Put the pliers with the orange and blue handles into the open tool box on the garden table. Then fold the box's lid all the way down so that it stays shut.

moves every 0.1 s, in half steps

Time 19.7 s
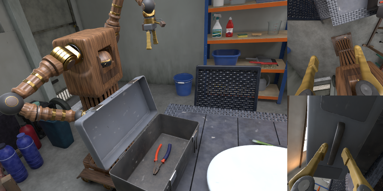C528 R448611421583477450520597489041e344580423 L503567530500600501462500408100e460484590

hold
R514490487498500499500
R532484476
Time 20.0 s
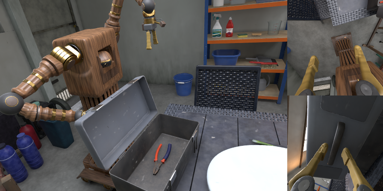C528 R449611421583477450520597488041e344580423 L503567530500600500462500408100e460484590

R540482472498502499500
R531486478
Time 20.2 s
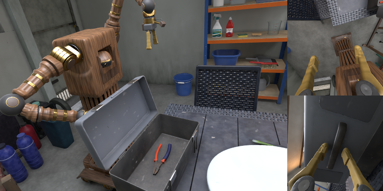C528 R453609419583476450521597488041e345582423 L503567530500600500462500408100e460483590

R517490486
hold
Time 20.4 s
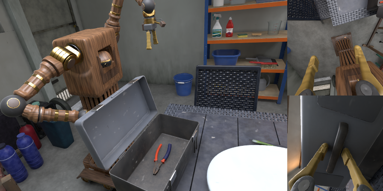C528 R455608417583476449521597487041e346583423 L503567530500600500462500408100e460484590

hold
hold
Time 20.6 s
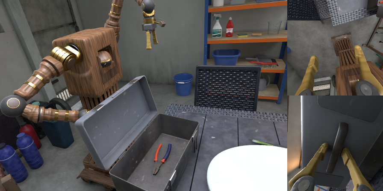C528 R455608417583476449521597488041e346583423 L503567530500600500462500408100e460483590

hold
R496498499500500500490
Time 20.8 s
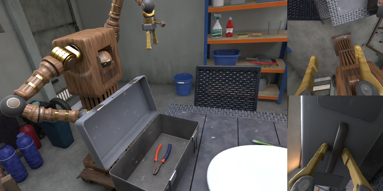C528 R455608417583476449520597488041e346583423 L503567530500600500462500408100e460484590

R496498499500500500490
R496498499500500500490
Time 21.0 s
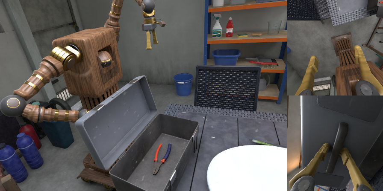C528 R455608417583476450520597488031e346583423 L503567530500600500462500408100e460484590

R496498499500500500469
hold
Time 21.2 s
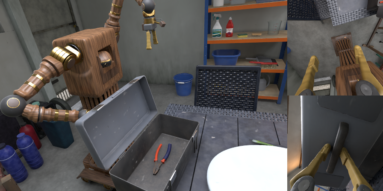C528 R456608417583476450520597488025e346583423 L503567530500600500462500408100e460484590

hold
hold
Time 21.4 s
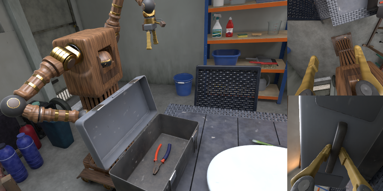C528 R456609417583477450520597488019e346583423 L503567530500600501462500408100e460484590

hold
R496494499499500502500
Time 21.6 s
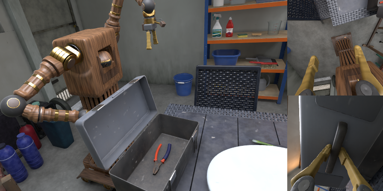C528 R456608417583477450520597488019e346583423 L503567530500600501462500408100e460484590

R502486492505502510500
R506478485511502520500
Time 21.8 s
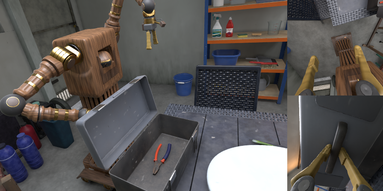C528 R457608416584481449517598490019e346582422 L503567530500600501462500408100e460484590

R514472479516502530500
R519468477519502535500
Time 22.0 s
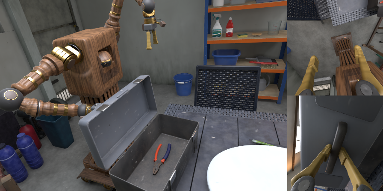C528 R459606415585492448507600496019e350573418 L503567530500600500462500408100e460483590

R526468476522500538500e576366462
R528470475522498540500e583354474
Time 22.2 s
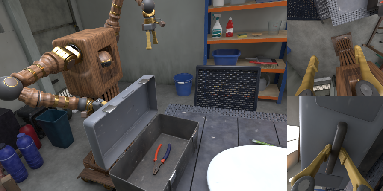C528 R462604413585506447495600503019e358559413 L503567530500600501462501408100e460484590

R533474472524498540500e577356493
R533478472524498540500e584356512
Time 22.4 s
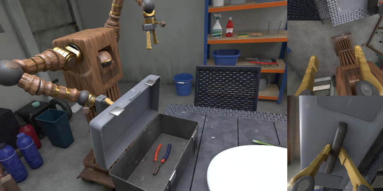C528 R465602411583521449482598511019e365544413 L503567530500600500462500408100e460484590

R530486477520498533500e623346530
R523490484516498523500e675332558
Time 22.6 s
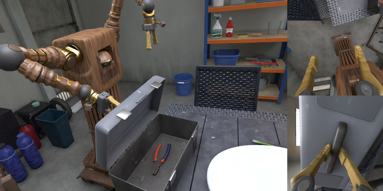C528 R468601409581532451473595517020e371531415 L503567530500600501462501408100e460484591

R522492490511500518500e711338589
R521494492509500517500e706368607
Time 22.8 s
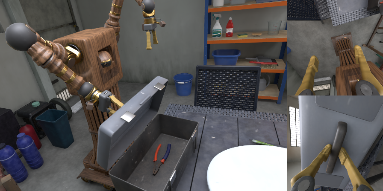C528 R469601408580537452469593520020e385516421 L503567530500600501462501408100e460484590

R527494487512500522500e682400618
R532496482516500530500e647426616
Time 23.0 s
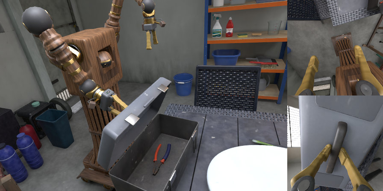C528 R472601406576545454462589524020e398506430 L503567530500600501462501408100e460484590

R540498478520500537500e618450603
R542502477522500540500e595472582
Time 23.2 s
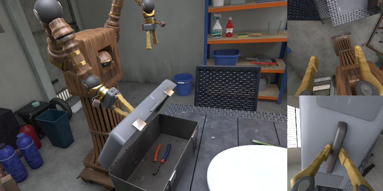C528 R476601404571557458452582530020e407499440 L503567530500600501462501408100e460484591

R542506477524500540500e578494554
R540508478524500540500e560512524
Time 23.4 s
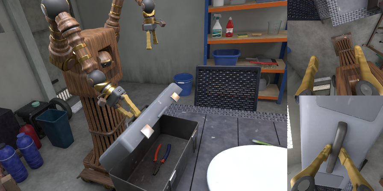C528 R479602402563568463442573536020e411497446 L503567530500600501462501408100e460484591

R539512480524500540500e543530490
R535516479522500540500e523550457
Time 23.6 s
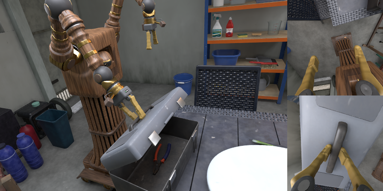C528 R483603401554578469433562541020e414497447 L503567530500600501462501408100e460484591

R534518477522500540500e513570429
R532520476522500540500e509592411
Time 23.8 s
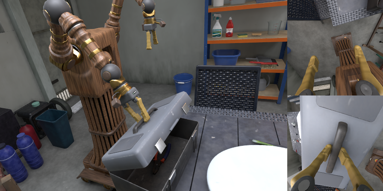C528 R487605399543587474426550545020e413500442 L503567530500600500462500408100e460484591

R530524476522500540500e525606416
R528526475522500538500e546618430
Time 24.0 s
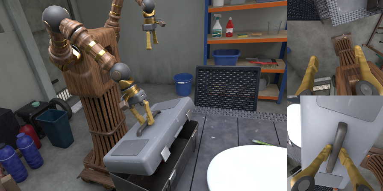C528 R490608397531593481420537548020e413507436 L503567530500600500462500408100e460484591

R526528476522500538500e564628446
R523528478522500538500e583636466
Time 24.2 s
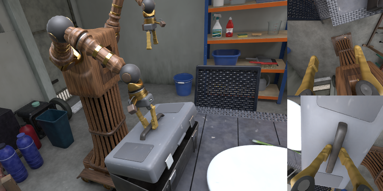C528 R492611395520597487416523550021e416515431 L503567530500600500462500408100e460484591

R518528482523502536500e592640483
R514528487521502533500e600650500
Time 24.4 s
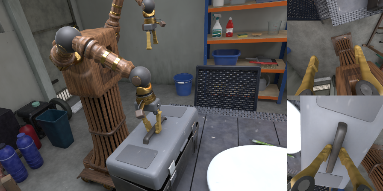C528 R494614393508599494414510551021e422524429 L503567530500600500462500408100e460484591

R506526493515502525500e585634510
R498522499509502513500
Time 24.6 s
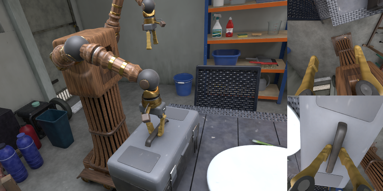C528 R496615393502600498414503551021e427533428 L503567530500600500462500408100e460484591

R491518502
R489518503
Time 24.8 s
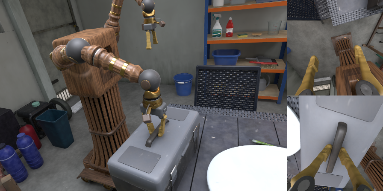C528 R496615392501600499414501552021e428535428 L503567530500600500462500408100e460484591

hold
hold
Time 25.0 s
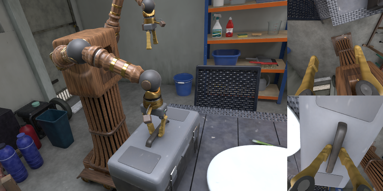C528 R496615392500600499414501552021e429536428 L503567530500600500462500408100e460484591

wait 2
R488518505
R488520505
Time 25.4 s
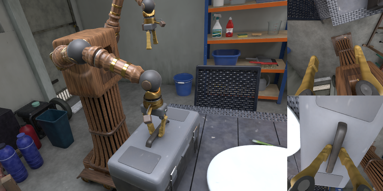C528 R496616392500600500414500552021e429536428 L503567530500600500462500408100e460484591

hold
R488520505
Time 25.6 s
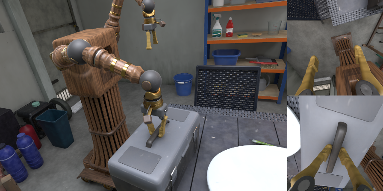C528 R496616392500600500414500552021e429536428 L503567530500600500462500408100e460484591

hold
hold
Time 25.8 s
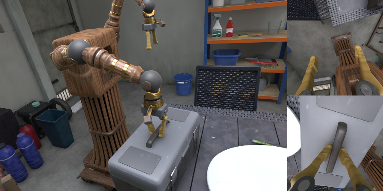C528 R496616392500600500414500552021e429537428 L503567530500600500462500408100e460484591

R488506505500500500521
R489492503
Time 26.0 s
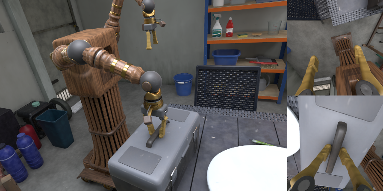C528 R496616393500600500414500552030e429537428 L503567530500600500462500408100e460484591

R489458503
R489426503498500499519
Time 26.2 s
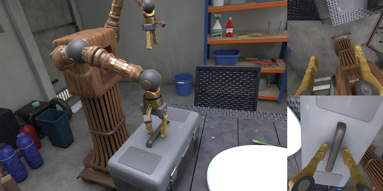C528 R496613392500600500414500552045e428536428 L503567530500600501462501408100e460484591

R479394515
R469378522498500499533
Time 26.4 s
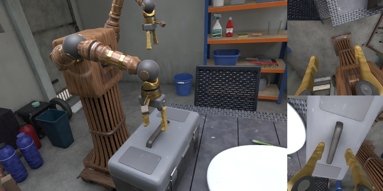C528 R495604393500600500414501551063e426531428 L503567530500600501462500408100e460484591

R457376531
R452380536499502502531
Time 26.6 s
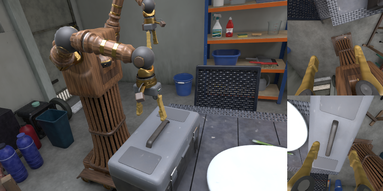C528 R492594396501600499414501551088e421524428 L503567530500600501462500408100e460484591

R453396538
R459414534
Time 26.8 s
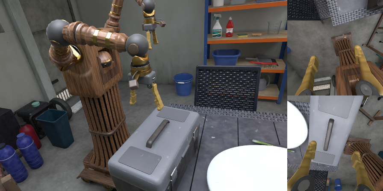C528 R489586399501600499415501552100e416518429 L503567530500600501462500408100e460484591

R470446523
R482472511500500500500
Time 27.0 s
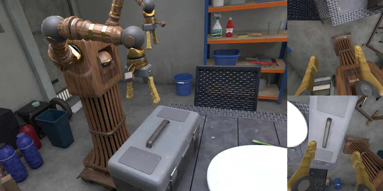C528 R487581400500600499415501552100e413515429 L503567530500600501462500408100e460484591

Re539514509
hold
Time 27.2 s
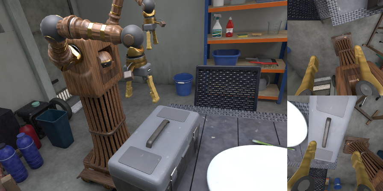C528 R486581400500600499414501552100e412514429 L503567530500600501462500408100e460484591

hold
hold
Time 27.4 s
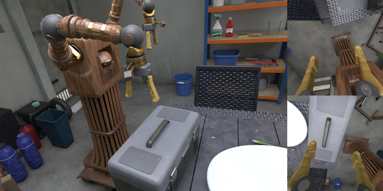C528 R486581401500600499414501552100e412513430 L503567530500600500462500408100e460484591

hold
hold
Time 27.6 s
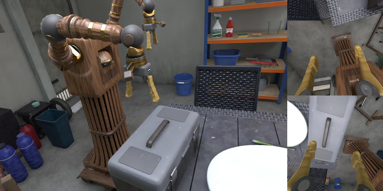C528 R486581400500600499414501552100e412513430 L503567530500600501462500408100e460484591

hold
hold
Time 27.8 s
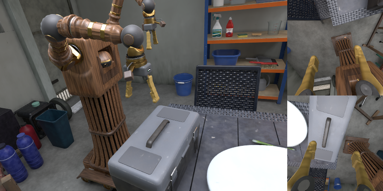C528 R486581400500600499414501552100e412513430 L503567530500600501462500408100e460484591

hold
hold
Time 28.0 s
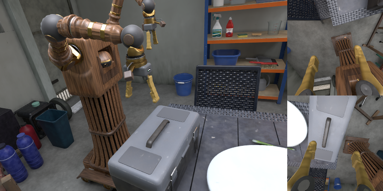C528 R487581400500600499414501552100e412513430 L503567530500600501462500408100e460484591

done
